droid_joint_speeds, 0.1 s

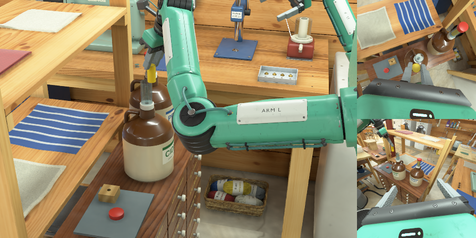R joints -11 45 66 120 -78 89 -44, 393 -544 436, 80 48 -36, 59 -76 28, 110. L joints 76 3 -57 82 -128 97 34, 681 -96 383, 40 -22 -89, -50 -86 -1, 23. Torso joints 755. Base. Camera 268 1175 928, 22 -85 -48, -97 -25 0

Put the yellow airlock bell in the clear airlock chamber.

[0.00, 0.00, 0.00, 0.00, 0.00, 0.00, 0.00, 0.00, 0.00, 0.00, 0.00, 0.00, 0.00, 0.00, 0.00, 0.82, 0.000, 0.000, 0.000, 0.00]
